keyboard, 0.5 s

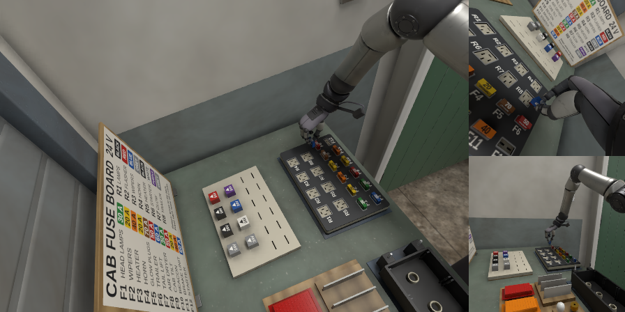R 120 643 552, -1 100 0, -94 -1 -33, 0, tips 13 30 104, 13 47 106, 5 38 54, -8 35 48. Base. Camera 737, -15 77 63, 98 19 0

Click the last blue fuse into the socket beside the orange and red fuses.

> d39 f19 w21
